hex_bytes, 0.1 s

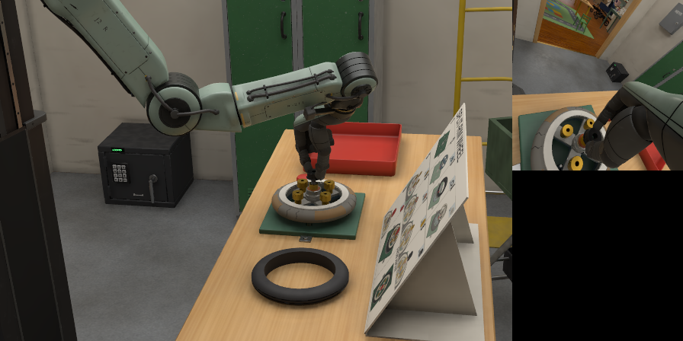R 88 694 1560, 0 100 0, -48 0 87, 11, tips 19 35 148, 21 76 150, 9 54 76, -13 52 68. Camera 804, -2 41 91, 100 5 0

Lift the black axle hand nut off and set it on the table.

7BD82A77C7FA7F786DFFF800800800800800800800800800800800800
